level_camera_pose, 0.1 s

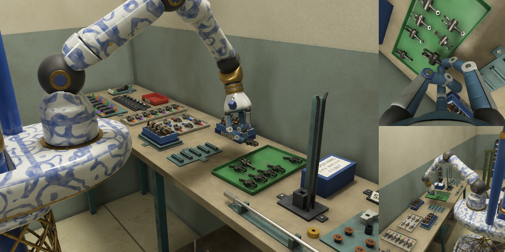R 159 462 1045, 17 93 -32, -68 34 64, 15, tips 0 28 100, 8 3 144, -8 3 143. Base. Camera 539, -1 37 93, 100 4 0
R540616511517593468432534564015t500500500i500500500m500500500 B500500500

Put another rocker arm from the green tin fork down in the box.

R530612516504593464417523550000i490500495m510499495
